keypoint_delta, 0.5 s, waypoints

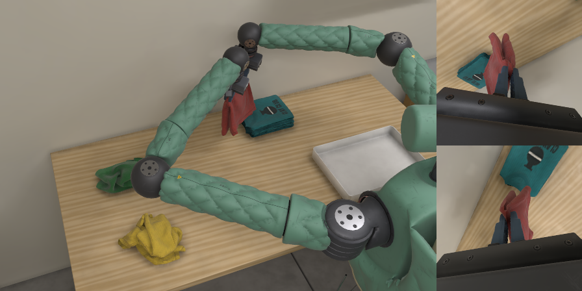R 88 1084 1544, -8 97 21, 91 16 -39, 7. L 30 1086 1412, -10 96 28, -91 -21 37, 7. Base. Camera 1389, 0 68 73, 100 1 0

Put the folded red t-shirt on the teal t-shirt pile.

R446506543492495509488489539 L529506531496494512487486539 B500500500
